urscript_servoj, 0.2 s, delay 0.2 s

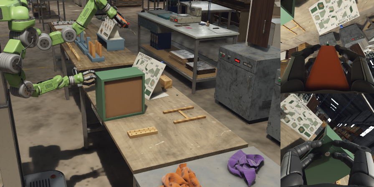R joints -46 -48 55 78 71 48 -49, 494 -11 273, 100 8 0, 6 -70 71, 25, tips 19 -20 131, 18 20 131, -18 20 131, -18 -20 131. L joints 0 42 48 54 138 122 28, 751 197 577, 72 0 -70, 24 94 24, 34, tips 19 26 146, 18 -24 146, -18 -25 146, -18 26 146. Torso joints 828. Base. Camera 116 -1991 988, 30 87 -39, 94 -33 0
servoj([-0.7962, -0.8406, 0.9587, 1.3550, 1.2376, 0.8359, -0.8543]) # right
rq_move(205) # right
set_thumb([0.019, -0.020, 0.131]) # right
set_index([0.018, 0.020, 0.131]) # right
set_middle([-0.018, 0.020, 0.131]) # right
set_ring([-0.018, -0.020, 0.131]) # right
servoj([-0.0011, 0.7374, 0.8374, 0.9455, 2.4081, 2.1299, 0.4915]) # left
rq_move(185) # left
set_thumb([0.019, 0.026, 0.146]) # left
set_index([0.018, -0.024, 0.146]) # left
set_middle([-0.018, -0.025, 0.146]) # left
set_ring([-0.018, 0.026, 0.146]) # left
set_torso([0.828])
set_base([0.000, 0.000, 0.0000])

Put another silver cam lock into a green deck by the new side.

servoj([-0.8137, -0.8597, 0.9610, 1.3697, 1.2334, 0.8575, -0.8608]) # right
rq_move(203) # right
set_thumb([0.018, -0.021, 0.131]) # right
set_index([0.018, 0.020, 0.130]) # right
set_middle([-0.018, 0.021, 0.130]) # right
servoj([-0.0018, 0.7381, 0.8403, 0.9439, 2.4045, 2.1346, 0.4887]) # left
rq_move(216) # left
set_thumb([0.019, -0.006, 0.132]) # left
set_index([0.019, 0.019, 0.122]) # left
set_middle([-0.017, 0.018, 0.123]) # left
set_ring([-0.017, -0.018, 0.122]) # left
set_base([0.000, 0.000, -0.0003])
